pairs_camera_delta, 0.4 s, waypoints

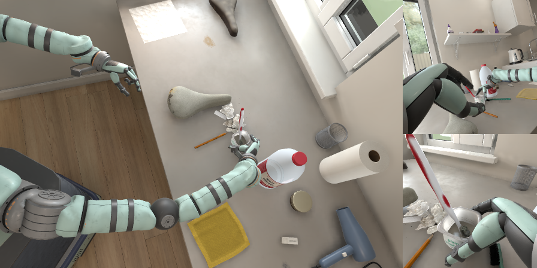R 158 32 1019, -41 -29 87, 88 -39 28, 81, tips 13 -10 103, 18 89 104, 3 89 106. L -222 -139 837, 42 82 40, -88 24 42, 21, tips 13 -16 104, 13 -63 105, 5 -36 62. Camera 975, 15 -34 -93

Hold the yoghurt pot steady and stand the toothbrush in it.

R: position x=+0 y=-9 z=-67 rotation rx=+0.0 ry=+0.0 rz=+0.1 thumb thumb_x=+0 thumb_y=+0 thumb_z=+0 index index_x=+0 index_y=+0 index_z=+0 middle middle_x=+0 middle_y=+0 middle_z=+0 | L: position x=+0 y=+0 z=+0 grip=+1 thumb thumb_x=+0 thumb_y=+0 thumb_z=+0 index index_x=+1 index_y=+1 index_z=+0 middle middle_x=+0 middle_y=+0 middle_z=+0
